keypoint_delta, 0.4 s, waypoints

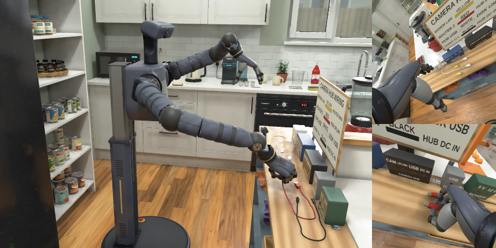R 384 581 1130, 12 93 35, 95 0 -32, 3, tips 18 34 106, 18 59 108, 6 44 64, -10 41 57, -21 41 52. L 312 277 1583, 0 100 0, -99 0 12, 96, tips 15 12 123, 21 -106 124, 4 -106 125, -13 -107 122, -28 -104 102. Base. Camera 607, 0 30 95, 100 -1 0

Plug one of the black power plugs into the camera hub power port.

R498485536531500492517500484t502520487i504480486m500500500r500500500l500501499 L500500500
